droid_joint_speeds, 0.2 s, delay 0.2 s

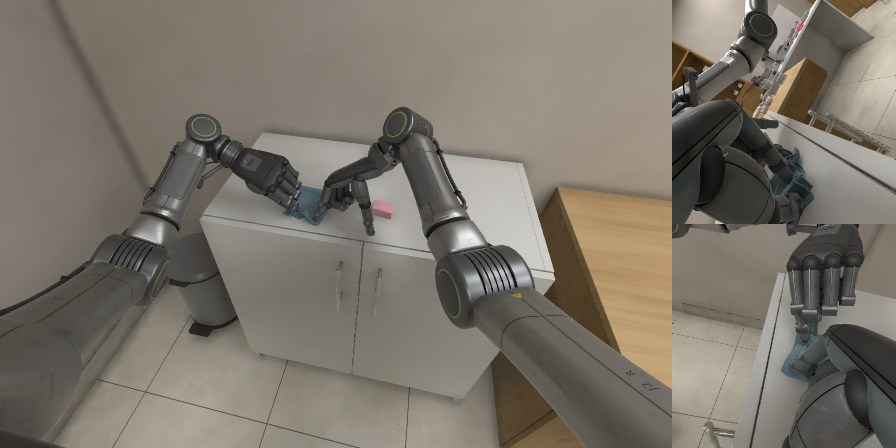R joints 63 -10 49 41 -98 -38, 672 125 22, -35 -1 -94, 20 98 -8, 82, tips 18 -13 147, 18 123 148, 8 52 89, -12 48 79, -25 46 71. L joints 43 29 63 91 -103 -103, 700 258 23, 22 -48 -85, 43 83 -35, 3, tips 17 -41 147, 19 -71 149, 8 -52 89, -12 -48 79, -25 -47 70. Torso joints 630. Head 13 45. Camera 136 20 561, 69 15 -71, 22 -98 0

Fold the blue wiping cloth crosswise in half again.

[-0.03, 0.00, 0.06, 0.00, -0.03, 0.01, 0.27, 0.000, 0.000, 0.000, 0.000, 0.000, 0.000, 0.000, 0.000, 0.000, 0.000, 0.000, 0.000, 0.000, 0.000, 0.000, 0.01, 0.00, 0.00, 0.00, 0.00, 0.00, 0.96, 0.000, 0.000, 0.000, 0.000, 0.000, 0.000, 0.000, 0.000, 0.000, 0.000, 0.000, 0.000, 0.000, 0.000, 0.000, 0.000, 0.00, 0.00]
